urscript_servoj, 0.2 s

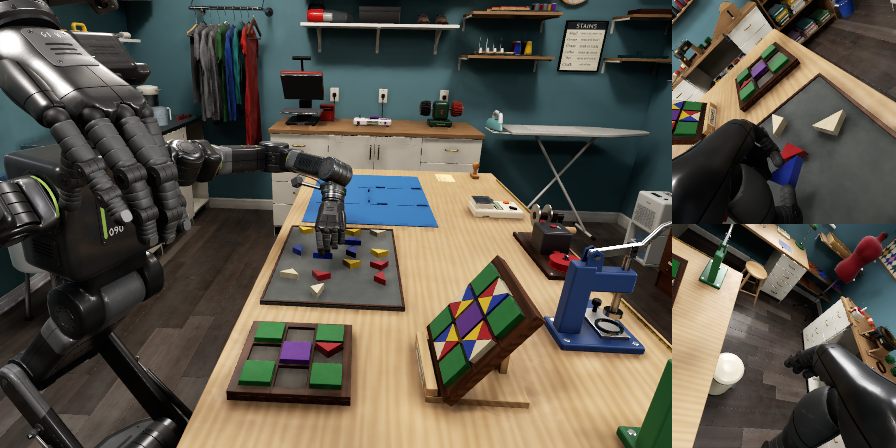R joints 126 45 -76 55 -99 97 -171, 555 -396 418, 0 0 -100, 100 0 0, 96, tips 15 -12 123, 21 106 124, 4 106 125, -13 107 122, -28 104 102. L joints 63 77 -59 108 113 -64 -48, 406 298 52, 1 -4 -100, -32 95 -5, 12, tips 18 -27 106, 18 -64 108, 6 -44 69, -10 -41 62, -21 -40 56. Torso joints 268. Camera 854 -631 540, -38 85 -36, 91 41 2
servoj([2.2055, 0.7807, -1.3279, 0.9553, -1.7252, 1.6958, -2.9818]) # right
rq_move(0) # right
set_thumb([0.015, -0.012, 0.123]) # right
set_index([0.021, 0.106, 0.124]) # right
set_middle([0.004, 0.106, 0.125]) # right
set_ring([-0.013, 0.107, 0.122]) # right
set_little([-0.028, 0.104, 0.102]) # right
servoj([1.0978, 1.3460, -1.0341, 1.8852, 1.9648, -1.1238, -0.8451]) # left
rq_move(224) # left
set_thumb([0.018, -0.027, 0.106]) # left
set_index([0.018, -0.064, 0.108]) # left
set_middle([0.006, -0.044, 0.069]) # left
set_ring([-0.010, -0.041, 0.062]) # left
set_little([-0.021, -0.040, 0.056]) # left
set_torso([0.268])

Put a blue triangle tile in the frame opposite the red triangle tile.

servoj([2.2071, 0.7795, -1.3276, 0.9530, -1.7254, 1.6967, -2.9829]) # right
servoj([1.2135, 1.1779, -1.0951, 1.8729, 1.8503, -1.1296, -0.6583]) # left
rq_move(230) # left
set_thumb([0.017, -0.028, 0.106]) # left
set_index([0.018, -0.062, 0.107]) # left
set_ring([-0.010, -0.042, 0.061]) # left
set_little([-0.021, -0.040, 0.055]) # left
